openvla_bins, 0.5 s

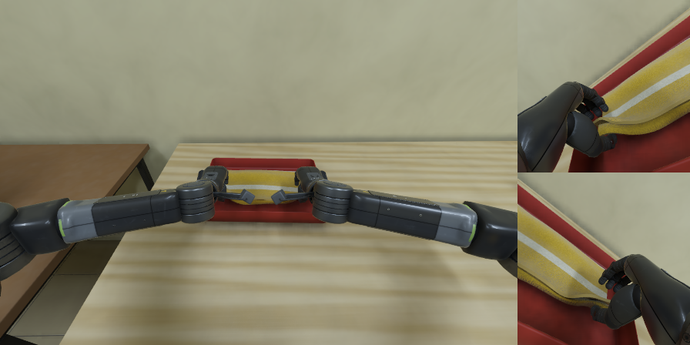R 127 56 608, 0 47 88, 0 -88 47, 38, tips 15 20 124, 21 73 125, 4 73 125, -13 74 122, -28 76 109. L -110 53 615, 0 45 89, 0 89 -45, 39, tips 15 -20 124, 21 -74 125, 4 -74 125, -13 -74 122, -28 -76 109. Base. Head 0 29. Camera 471, 0 -78 -62

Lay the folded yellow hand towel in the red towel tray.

128 132 121 109 128 128 137 128 126 128 128 130 128 128 130 128 128 130 128 128 130 128 128 134 118 108 128 128 140 128 130 128 128 126 128 128 125 128 128 125 128 128 125 128 128 128 128 128 128
